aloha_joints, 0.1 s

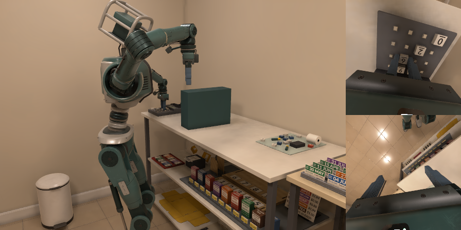R joints 146 55 -115 116 -53 98 -124, 342 -237 398, 0 0 -100, 0 100 0, 110. L joints 68 94 -112 47 124 -61 -26, 181 771 46, 0 0 -100, -50 87 0, 24. Torso joints 472. Base. Camera 292 -1511 562, -1 97 -24, 100 1 -2
[1.189, 1.636, -1.951, 0.824, 2.162, -1.058, -0.454, 0.22, 2.556, 0.960, -2.015, 2.017, -0.927, 1.708, -2.166, 1.00, 0.472, 0.000, 0.000, 0.000]

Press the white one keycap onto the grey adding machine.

[1.194, 1.645, -1.938, 0.832, 2.143, -1.066, -0.446, 0.22, 2.556, 0.961, -2.015, 2.018, -0.927, 1.707, -2.166, 1.00, 0.472, 0.000, 0.000, 0.000]
